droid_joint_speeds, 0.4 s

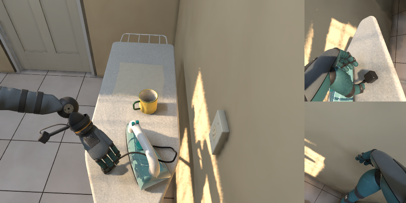R joints 154 6 -96 62 -65 100 -124, 382 20 1421, 0 0 -100, 100 0 0, 96, tips 15 -12 123, 21 106 124, 4 106 125, -13 107 122, -28 104 102. L joints 79 121 -105 107 129 -44 -92, 255 447 959, 18 15 -97, -66 75 0, 46, tips 15 -17 124, 21 -77 126, 4 -78 125, -12 -77 122, -28 -80 109. Torso joints 801. Camera 404 78 1653, 0 68 -73, 100 3 4

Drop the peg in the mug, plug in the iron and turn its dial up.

[0.00, 0.00, 0.00, 0.00, 0.00, 0.00, 0.00, 0.00, 0.000, 0.000, 0.000, 0.000, 0.000, 0.000, 0.000, 0.000, 0.000, 0.000, 0.000, 0.000, 0.000, 0.000, 0.000, 0.15, -0.15, -0.50, -0.13, 0.08, 0.35, -0.23, 0.71, 0.000, -0.020, -0.003, 0.000, 0.012, -0.001, 0.000, 0.011, -0.002, 0.000, 0.004, 0.000, 0.000, 0.004, 0.000, 0.000]
